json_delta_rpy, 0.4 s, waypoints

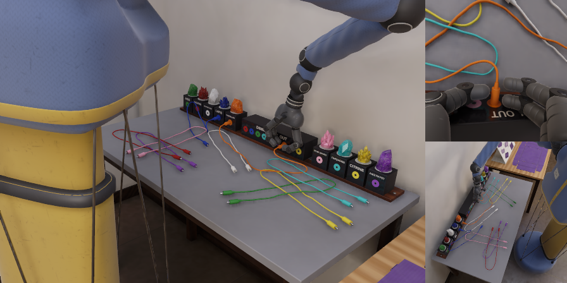R 654 -402 43, 5 20 -98, 42 88 21, 19, tips 0 -22 159, 15 20 160, -15 21 160. Base. Camera -837 -649 723, 86 30 -41, 34 -94 2

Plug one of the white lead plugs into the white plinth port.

{"arm": {"position": {"x": -30.3, "y": 10.5, "z": 30.0}, "rotation": {"roll": -0.4, "pitch": 0.1, "yaw": 12.2}, "thumb": {"thumb_x": 0.0, "thumb_y": 0.2, "thumb_z": 0.2}, "index": {"index_x": 0.0, "index_y": -0.1, "index_z": -0.1}, "middle": {"middle_x": 0.0, "middle_y": -0.4, "middle_z": 0.2}}, "base": {"forward": 0.1, "left": 0.6, "turn_left": 0.0}}
